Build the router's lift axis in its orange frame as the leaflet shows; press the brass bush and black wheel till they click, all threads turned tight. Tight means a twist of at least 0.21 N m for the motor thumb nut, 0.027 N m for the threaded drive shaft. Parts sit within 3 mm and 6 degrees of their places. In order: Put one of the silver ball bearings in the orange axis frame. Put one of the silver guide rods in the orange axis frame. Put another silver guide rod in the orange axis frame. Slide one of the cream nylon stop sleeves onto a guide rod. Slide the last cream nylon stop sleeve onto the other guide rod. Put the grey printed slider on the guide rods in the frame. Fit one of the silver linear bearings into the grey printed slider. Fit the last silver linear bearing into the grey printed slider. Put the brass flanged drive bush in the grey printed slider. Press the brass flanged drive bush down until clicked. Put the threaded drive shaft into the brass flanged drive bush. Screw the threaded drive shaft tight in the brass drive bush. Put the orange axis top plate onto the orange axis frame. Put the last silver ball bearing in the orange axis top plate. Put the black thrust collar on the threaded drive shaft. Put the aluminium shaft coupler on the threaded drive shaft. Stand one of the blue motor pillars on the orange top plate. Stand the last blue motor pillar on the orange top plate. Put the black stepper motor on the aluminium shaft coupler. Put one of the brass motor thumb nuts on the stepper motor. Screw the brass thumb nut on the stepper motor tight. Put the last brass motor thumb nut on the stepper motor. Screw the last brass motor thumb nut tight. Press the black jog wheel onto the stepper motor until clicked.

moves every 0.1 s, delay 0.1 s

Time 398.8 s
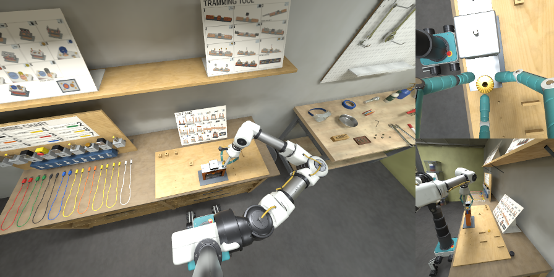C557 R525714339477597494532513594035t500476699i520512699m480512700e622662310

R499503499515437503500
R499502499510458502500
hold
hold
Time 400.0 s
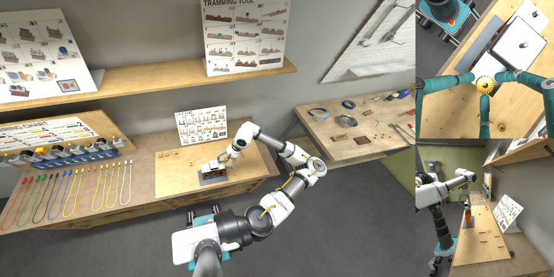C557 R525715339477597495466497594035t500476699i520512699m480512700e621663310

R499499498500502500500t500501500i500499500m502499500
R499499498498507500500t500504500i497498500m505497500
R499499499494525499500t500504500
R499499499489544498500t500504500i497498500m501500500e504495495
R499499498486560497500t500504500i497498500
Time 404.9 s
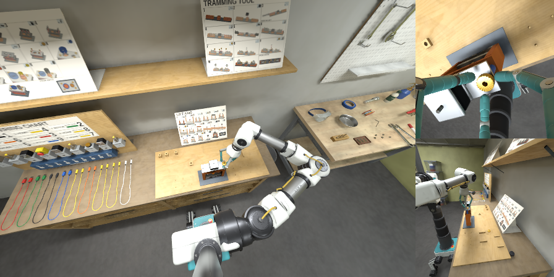C557 R525714339476597494576515437034t500477700i521512700m480512700e622660310

R499499498518428504500
R499499499518428504500e503501496
R499499499518428504500
R499499499518428504500
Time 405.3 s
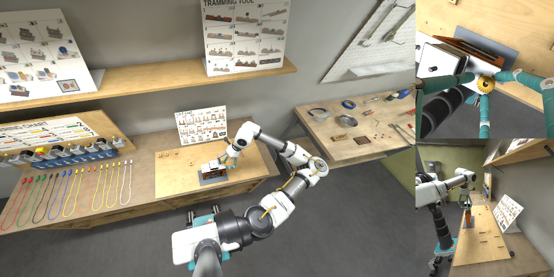C557 R525714339476597495595525518035t500476700i521512700m480512700e622661310

R499498499518428503500
R499498499518428503500
R499499498517428503500e503502497
R499501498517428503500
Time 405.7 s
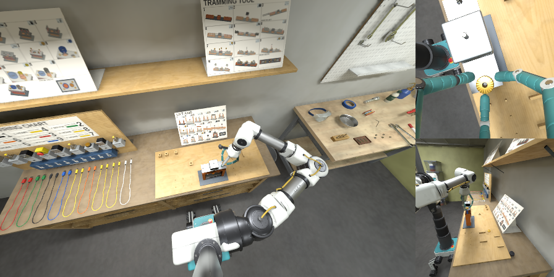C557 R525713339476597495548516586035t500476700i521512700m480512700e622662310

R499503498516432503500
R499503499512451503500
hold
hold
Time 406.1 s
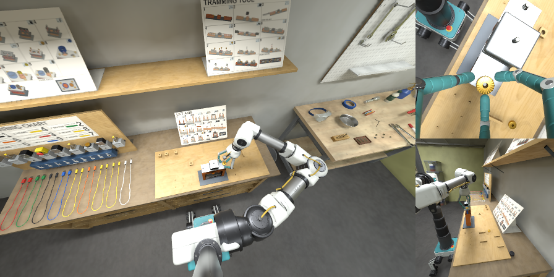C557 R525714339477597495474499597035t500476700i521512700m480512700e622662310

R499499498501497500500
hold
hold
hold
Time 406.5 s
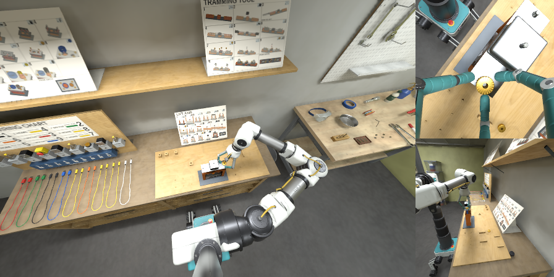C557 R525714339476597495466496594035t500476700i521512700m480512700e622663310

R499499499499502500500t500505500i495498500m505497500
R499499499498508499500
R499499499494525498500t500505500i495497500m505497500
R499499498489544497500t500502499i498499499m503498499e503495496
R499499498486559497500t500505498i493496497m508495497
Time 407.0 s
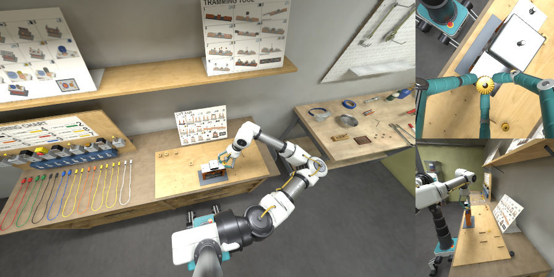C557 R525714339477597495475499597026t500481700i517510700m484510700e622663310

R499499498484567497500t500507497i490495496m510492495
R499499498483571496500i490496497
R499499498483572496500t500507498i489497497m509491496
R499499498482572496500m508491497
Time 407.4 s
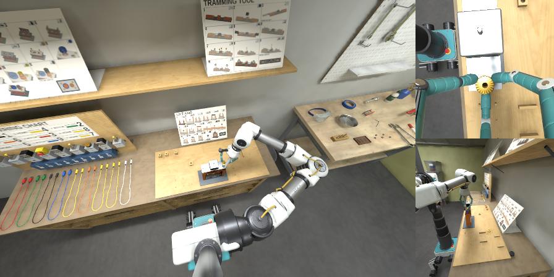C557 R525715339477597495545516588024t500482699i517508699m485511699e622662310

R499498498483572497500i490498497m507491497
R499498498483572497500e504495494
R499498498483572496500t500508498i490497498m509491497
R499498498482572496500t500510497i489496497m511491496
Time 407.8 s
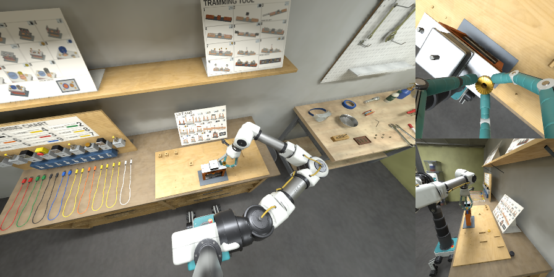C557 R525715339476597495595524521023t500481699i516508698m485509699e622662309

R499499498482573497500t500508497i490497498m510492496
R499499498482573497500t500510497i489496497m511492496
R499499498482573497500t500508497i490497498m509492496
R498499498482572496500t500507498i492498499m508493497e502496497
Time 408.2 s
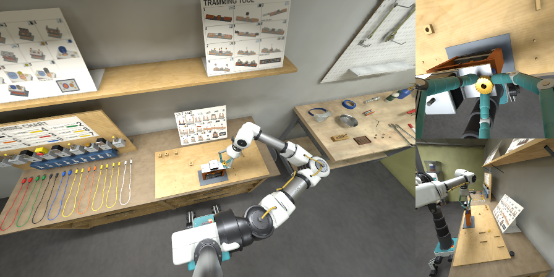C557 R525715339476597495578516439023t500482699i515508698m485509699e622661309

R498499498482572496500t500508498i491497498m510493496
R498499498482572496500t500507498i492497498m509494496
R499499498483572496500m510493496
R499499498483572496500t500508498i490496498m511492496
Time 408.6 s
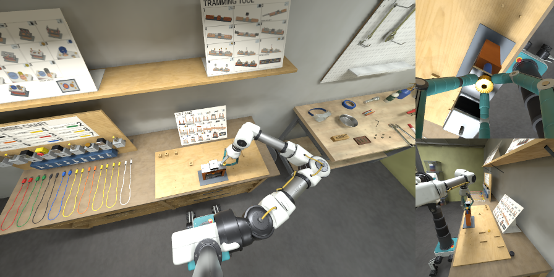C557 R525715339476597495506496400023t500482699i515509698m484509700e622660309

R499499498483572496500t500509498i488495497m513491495e503496496
R499499498482572497500
R499499498482572497500m514491494
R499499499482572497500i488494496
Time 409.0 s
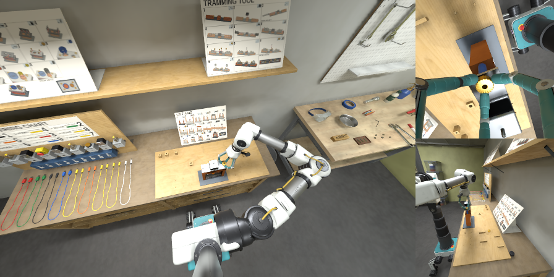C557 R525715339477597496431480431023t500482698i515509699m484509700e622659309

R498499498483569497500
R498500498488549498500
R498500498493527499500
hold
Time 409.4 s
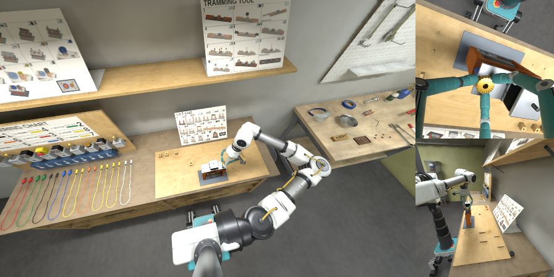C557 R525715339477597495403477503022t500483698i515509700m485509699e622659309

hold
hold
hold
R499499498501497500500t500504499i493497498m507495498
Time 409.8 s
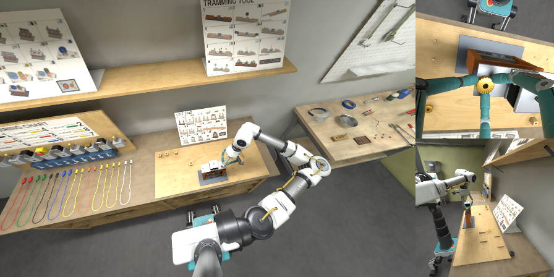C557 R525715339477597495403477512022t500483698i515509700m485509699e622659309

R499498498502491501500t500499500i501500500m501500500
R499496498506474502500i501500500m499500500
R499495498511456503500t500498500i502501500m499501500e503498495
R499496499515441503500t500498500i502501500m499501500e504498495
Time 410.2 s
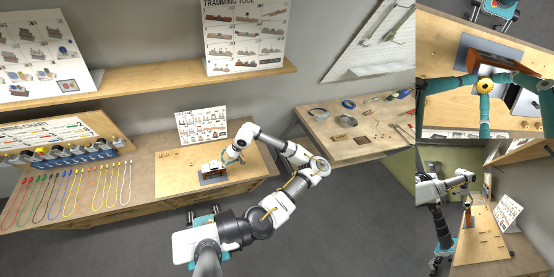C557 R525715338476597495403476495026t500481699i517510700m482510700e622659309

R498497499517433503500t500498500i502501500m499502500
R498498499517430503500t500498500i502501500
R499498499517428504500i503502499m498501499
R499499499517428504500t500499501
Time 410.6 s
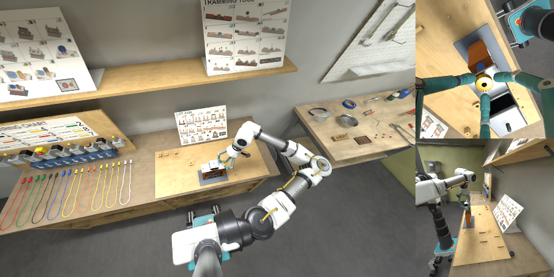C557 R525713338476597495436481426031t500478699i519511700m481512700e622658309

R499499498518428504500t500499501i501501500m499500500
R499499498518428504500e502501496
R499499499518428504500t500499500
R499499499518428504500
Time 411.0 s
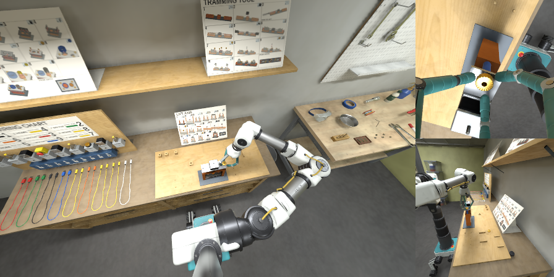C557 R525714338476597495514498401034t500477700i521512700m480512699e622660309

R499499499518428504500
R499499499518428504500
R499499499518428504500e503501496
R499499499518428504500
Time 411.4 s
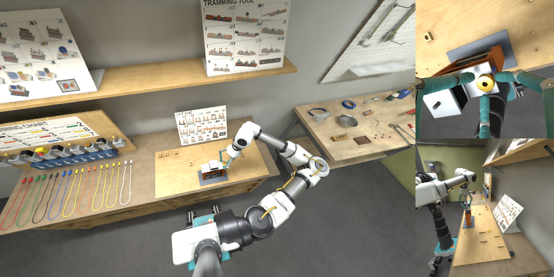C557 R525714339476597494582517446035t500476699i521512700m480512700e622661310

R499498499518428504500
R499498498518428504500
R499499498518428503500
R499499499518428503500e503502497
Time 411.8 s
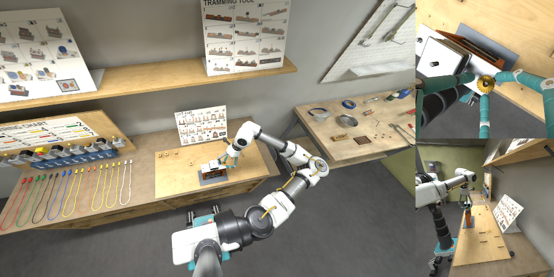C557 R525714339476597494593525528035t500476699i521512700m480512700e622661310

R499499499518428503500
R499499499517428504500
R499499498517428504500
R499502498517428504500e502501496
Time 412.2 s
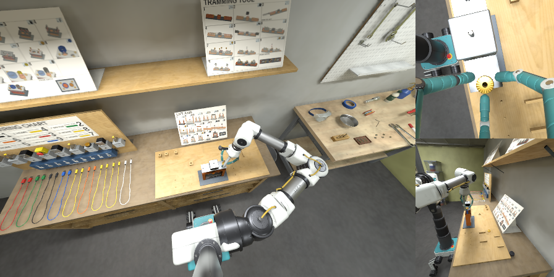C557 R525713339476597495539514591035t500476699i521512700m480512700e622662310

R499503499517432503500
R499503499512451502500
hold
R499500498502490501500
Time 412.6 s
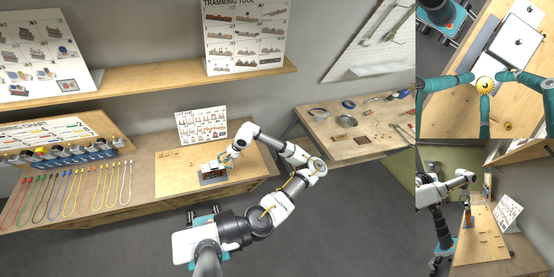C557 R525715339477597495470498595035t500476699i521512700m480512700e622663310

hold
hold
hold
R499499499500502499500t500505500i496497500m504497500
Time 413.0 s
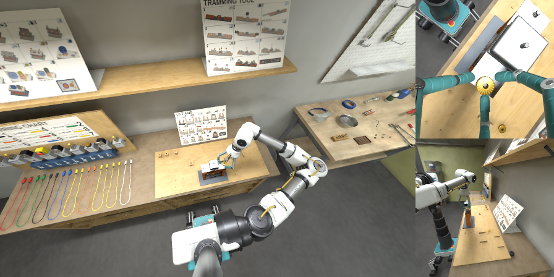C557 R525715339476597494466497594035t500476699i521512700m480512700e622663310

R499498499499508499500
R499498499494525498500t500505500i495497500m504497500
R499499499490544498500t500501500i499500500m501500500
R499499498486559497500t500504499i494497498m506496498
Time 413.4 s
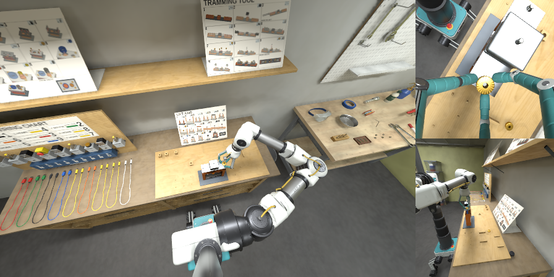C557 R525715339477597495481501598027t500481700i518509700m483510700e622663310

R499499498484567497500t500508497i489495496m511493496e503497495
R499499498483570496500t500508497i488494496m511493496
R499499499482572496500m510492496
R499499499482572496500t500508498
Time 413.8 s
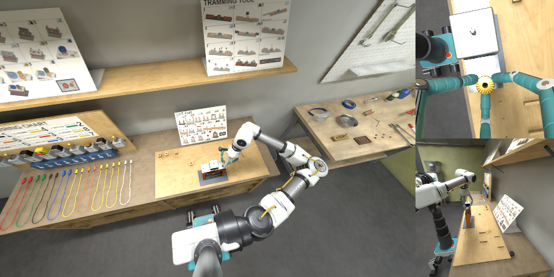C557 R525715338477597495554518582023t500482699i516508699m485510699e622662310

R499498499483573496500m510491496e504494495
R499498498483572496500t500509497i488496496
R499498498483572496500
R499499498483572497500
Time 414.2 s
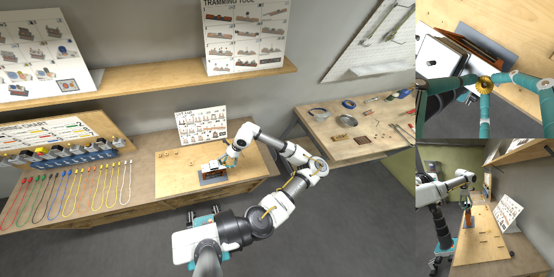C557 R525715339477597495597524510023t500482699i516508698m485509699e622661310

R499499498482573497500t500507498i491498499m506493498
R499499498482573497500i492498499m507493497
R499499498482572496500
R499499498482572496500i491497498m508494497e504496495
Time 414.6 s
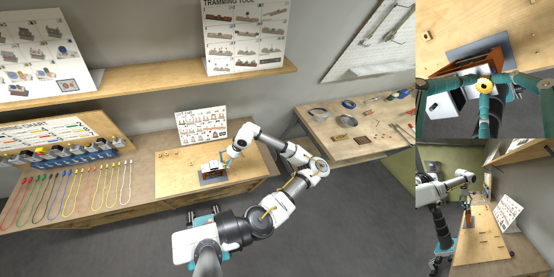C557 R525715339476597495571514431023t500482699i516509698m484508699e622661309

R499499498482572496500
R499499498483572496500
R499499498483572496500
R499499498483572496500t500508498i491496498m511494496
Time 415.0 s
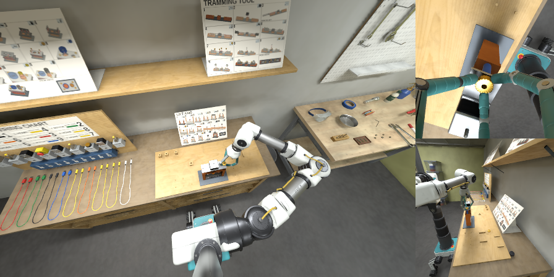C557 R525715339476597495496494400023t500482699i515509699m484508700e623660309

R499499498482572497500
R499499498482572497500i490495497m511493495e504496495
R499499498482572497500t500509497i488494496m513491494
R498499498482572496500
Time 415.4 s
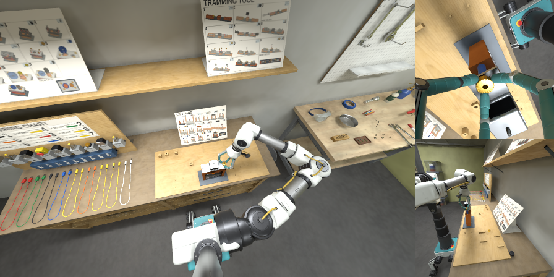C557 R525715339476597495424478439023t500483699i515508699m484509700e623659309

R498499498483569497500
R498499498488549498500
R499499498494527499500i487494495
hold
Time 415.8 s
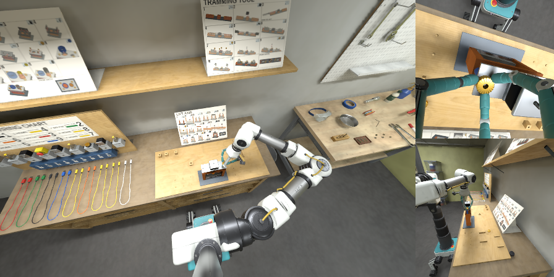C557 R525715338477597495403477507023t500483698i516508699m485509699e622658309

R499499498499503500500
hold
hold
R498498498500497500500t500504499i493497498m506495498
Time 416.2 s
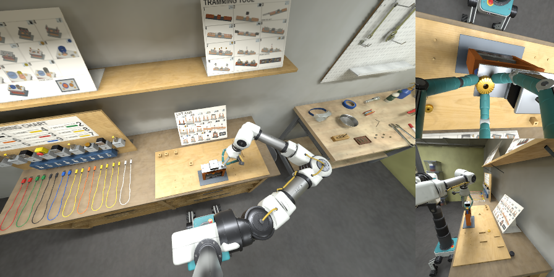C557 R525715338477597495403477512023t500483698i516509699m485509699e623658309

R498498498502491501500t500499500i500499500m500499500
R498496498506475502500i501500500m499500500
R499495498511457503500t500499500i502501500m499501500
R499495499514441503500t500499500i502501500m499502500e502499497
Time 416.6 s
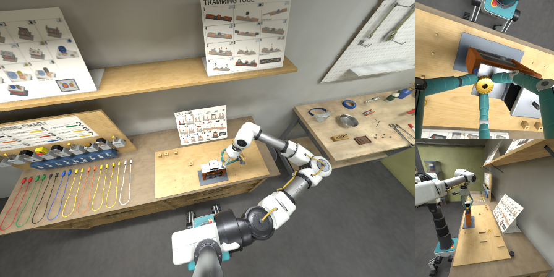C557 R525714338476597495403476495026t500481698i517509700m482509699e622658309

R499497499516433503500t500498500i503501500
R498498499517430503500i502501500
R499499499518429504500
R499499499518428504500
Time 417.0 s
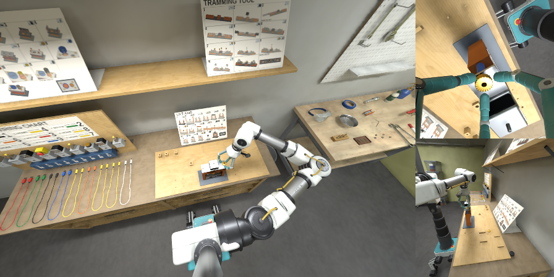C557 R525714338476597495436480426031t500479698i520511700m481511699e622659309

R500499499518428504500i501501500m499501500
R499499499518428503500t500499501m498501500e502501497
R499499499518428504500t500498501
R499499499518428504500
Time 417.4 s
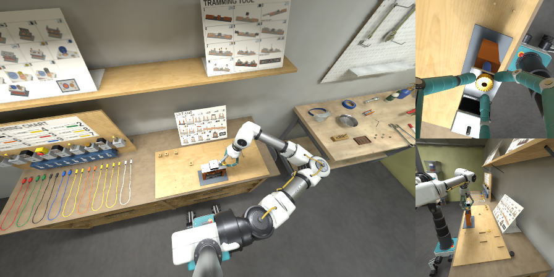C557 R525714339476597495514498401033t500478699i520511700m480511699e622660309

R499499498518428504500t500499500
R499499499518428503500
R499498499518428503500e503501497
R499499499518428504500
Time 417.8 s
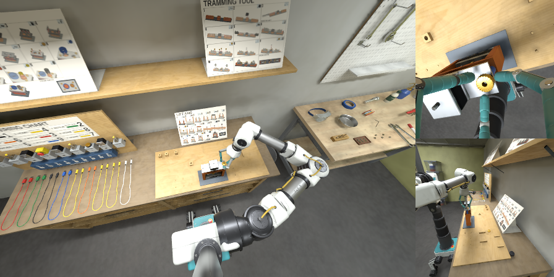C557 R525715339476597495582517445034t500477699i521512700m480512699e622661310

R499498498517428504500
R499499498517428504500
R499499499518428504500
R499499499518428504500e501501497
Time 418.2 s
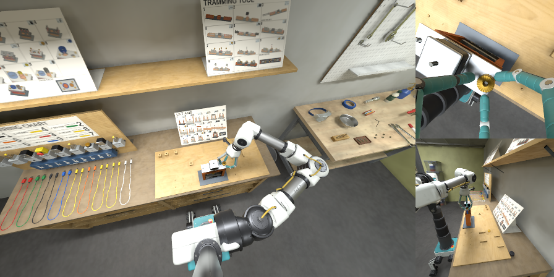C557 R525714339476597494593524528034t500476699i521512700m480512699e622661310

R499499498518428503500
R499498498518428503500
R499499499518428503500
R499501499517427504500e504501495
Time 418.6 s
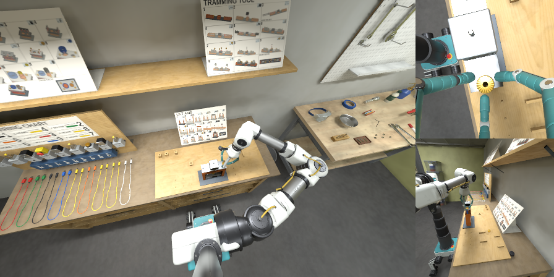C557 R525714339477597495539514591034t500476699i521512700m480512699e622662310

R499504498516431504500
R499503498512451503500
R499502498507474501500
hold
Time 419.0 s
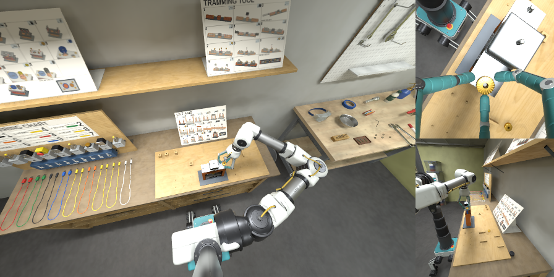C557 R525715339476597495470498595034t500476699i521512700m480512699e622663310

R499499499
R499499499500499500500
hold
hold
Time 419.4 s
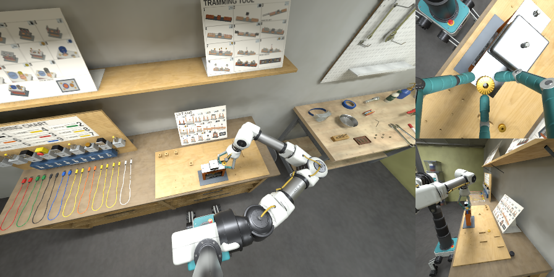C557 R525715339476597495466496594034t500476699i521512700m480512699e622663310

hold
R499498499499502499500t500505500i495497500m504498500
R499498499498508499500
R498499499494525499500t500505500i495497500m504498500
R499499499490544498500t500504500i499500499m504498500
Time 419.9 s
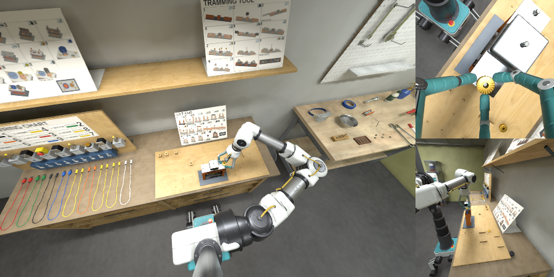C557 R525715339477597495468498595027t500481699i518510700m482510699e622663310

R499499498486559497500t500503499i494498498m504497499
R499499499484567496500t500507498i489495496m508493497
R499499499483571496500t500511496i483492494m513490495e503496496
R499499499482572496500i484493495
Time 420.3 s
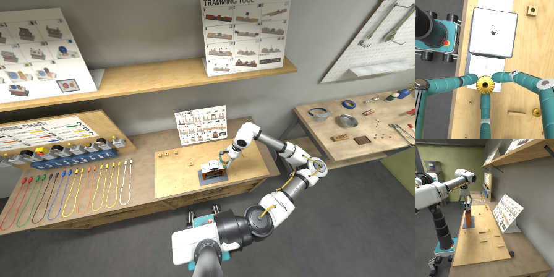C557 R525715339477597495526511596024t500482699i517508699m484510699e622663310

R499499498482572497500i486494495m512491495
R499499498483572497500i486494496
R499499498483572496500
R499498498482572496500e504495495
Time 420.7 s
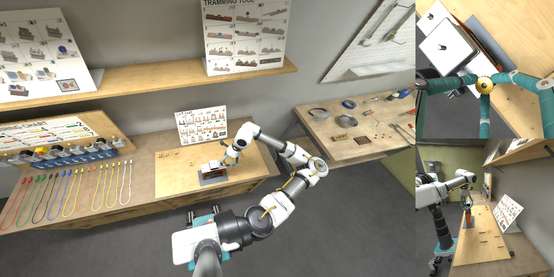C557 R525715339476597495588524541023t500482699i516508699m485509699e622662309

R499498498482573496500
R499498498482573497500
R499499498483572496500t500507497i491497498m507493497
R499499498482572497500t500508497m508493497
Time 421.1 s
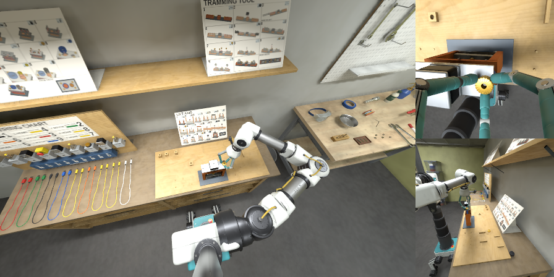C557 R525715339476597495588519457023t500482699i516508699m485509699e622661309

R499499498482572496500t500509497i489496498m510493496
R499499498482572497500t500508498i492497499m508494497e503496495
R498499498483572496500
R498499498483572496500
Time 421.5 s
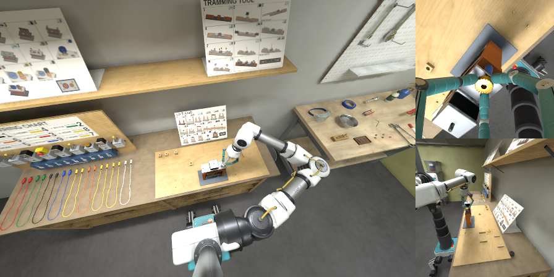C557 R525715339476597495527502404023t500482699i515508699m484509699e622661309

R498499498482573496500i491496497m510493496
R499499498482573497500t500508498i490495497
R499499498482572497500t500509497i488494496m512492495
R499499498483572497500t500510497i487494495m513491494e503496495
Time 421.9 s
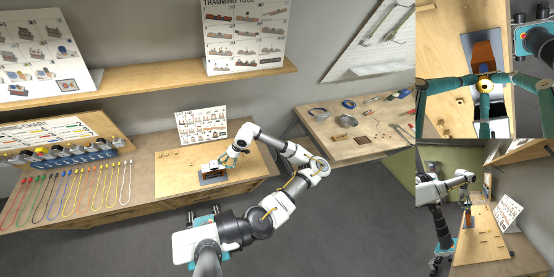C557 R525715338477597495446483417023t500482699i516508699m484509700e622659309

R498499498482572496500m513490494
R498499498483569497500i487493496
R498499499488549498500
R499499499494527499500
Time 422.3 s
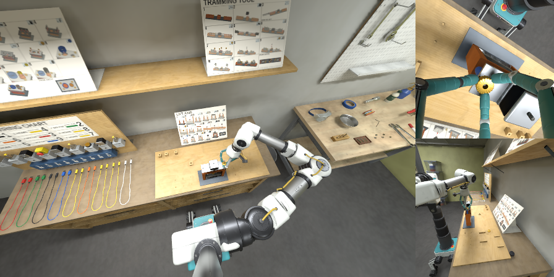C557 R525715338477597495404476488022t500483698i515508700m484509699e622658309

hold
hold
hold
hold
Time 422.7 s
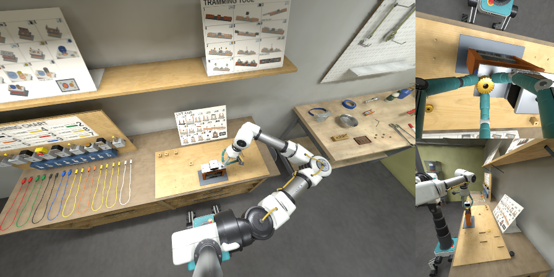C557 R525715339477597496403477512022t500483698i516508700m485509699e622658309

R498499498500497500500t500504499i493496497m506495498
R499498498502491501500t500499500i499500500m500500501
R499497498506474502500i501500500m499500500
R499495499510456503500t500499500i502501500m499501500
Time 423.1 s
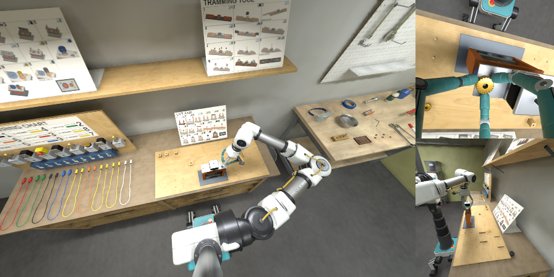C557 R525715338477597495403477506025t500482698i516509701m483510699e622658309

R499496499514441503500t500498500i502501500m499501499
R498497499516433503500t500498500i502501500m499502500e501500498
R498498499518430503500t500498500i502501500m499501500
R499498498518428504500i504502499m499501500
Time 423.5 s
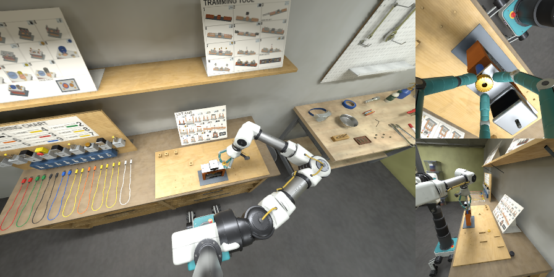C557 R525714339476597495422478441030t500479698i519510701m482511699e622659309

R499499498518428504500t500499501i503502499m499500500
R500499499518427504500t500499501i501501499m499500500
R499499499518427504500t500498501e503502496
R499500499518427503500m499501500
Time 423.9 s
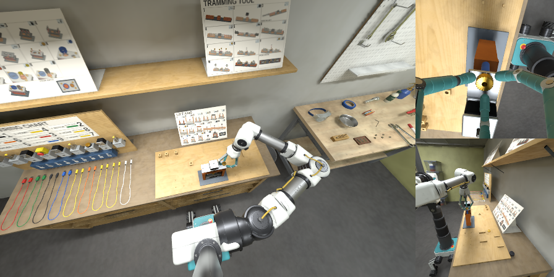C557 R525715339476597495494493400033t500477699i521512699m481511699e622660309

R499501499518428503500
R499503499517432503500
R499503498512451503500
R499501498507473502500
